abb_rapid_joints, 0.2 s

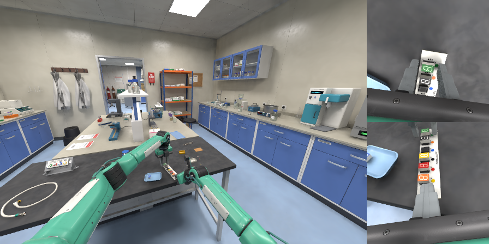R joints 60 -15 -59 54 -126 45 -12, 691 332 21, 34 75 -57, 91 -42 -1, 0. L joints 74 37 -57 47 -115 97 64, 762 466 23, 0 0 -100, 86 -51 0, 31. Torso joints 565. Camera 141 41 553, 87 39 -29, 41 -91 0
T_ROB_R: MoveAbsJ [60.2,-15.5,-59.2,53.8,-126.2,44.9,-11.8], vmax, fine, tool0;
T_ROB_R: g_MoveTo 0.0;
T_ROB_L: MoveAbsJ [74.1,37.1,-57.5,47.2,-114.7,97.1,63.9], vmax, fine, tool0;
T_ROB_L: g_MoveTo 30.7;
Set_torso [565.4];

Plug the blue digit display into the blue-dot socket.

T_ROB_R: MoveAbsJ [60.2,-15.6,-59.3,53.3,-126.1,45.1,-12.0], vmax, fine, tool0;
T_ROB_L: MoveAbsJ [74.1,37.2,-57.5,47.4,-114.7,97.1,63.9], vmax, fine, tool0;
